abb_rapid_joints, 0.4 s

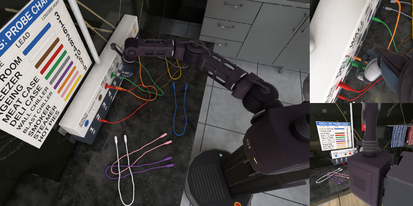R joints 88 61 -81 55 87 -76 126, 594 -470 159, 66 43 -62, -30 -60 -74, 1, tips 15 29 90, 17 48 92, 5 38 53, -9 36 47, -18 35 43. Torso joints 736. Base. Camera 480 128 903, -5 -49 -87, -99 16 -3
MoveAbsJ [88.5,61.1,-81.4,54.7,86.6,-75.6,125.6], vmax, fine, tool0;
g_MoveTo 0.7;
Set_thumb [14.8,29.4,90.4];
Set_index [16.6,47.8,92.1];
Set_middle [5.3,37.7,52.5];
Set_ring [-9.0,36.2,47.0];
Set_little [-18.4,35.5,42.7];
Set_torso [736.0];
Set_base [0.0,0.0,0.0];

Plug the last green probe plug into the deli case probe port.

MoveAbsJ [88.1,61.6,-81.5,56.8,84.9,-73.5,130.3], vmax, fine, tool0;
g_MoveTo 0.0;
Set_thumb [16.4,39.5,85.4];
Set_index [17.3,37.7,85.8];
Set_middle [5.3,37.4,52.5];
Set_ring [-9.2,36.5,46.9];
Set_little [-18.1,35.5,42.9];
